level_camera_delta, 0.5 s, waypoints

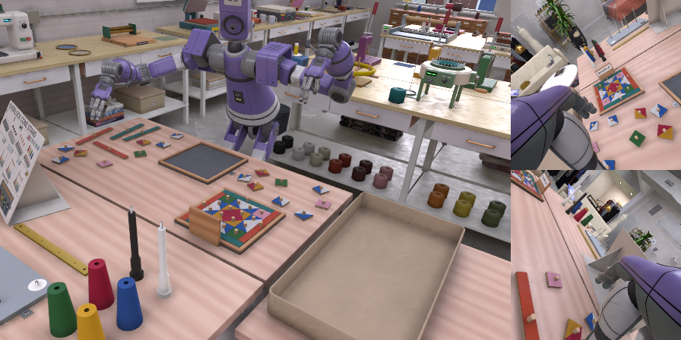R -590 636 1602, -23 93 -29, 10 -28 -96, 96, tips 15 -12 123, 23 106 124, 6 106 125, -10 40 66. L 227 451 1479, 0 100 0, 45 0 89, 96, tips 15 12 123, 23 -106 124, 6 -106 125, -10 -41 66. Base. Camera 777, 3 46 89, 100 -7 0

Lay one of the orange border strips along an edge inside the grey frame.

R430519612529542467500t500500500i500500500r500500500 L500500500500500500500t500500500i499500500m500500500r500500500
